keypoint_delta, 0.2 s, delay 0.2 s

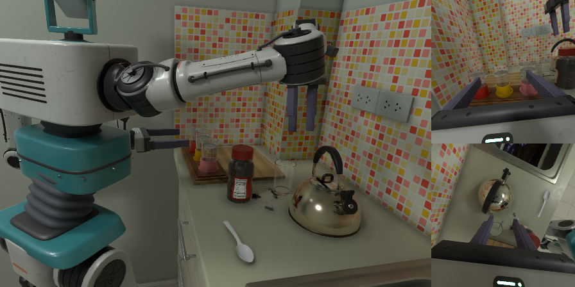R 251 196 770, 5 98 -19, -90 -4 -44, 54. L -112 310 989, 94 2 35, 35 1 -94, 128. Base. Camera 437, 2 32 95, 100 -5 0

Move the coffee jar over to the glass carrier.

R430513551488503533515502495 L505500496495496498510496486 B500500500
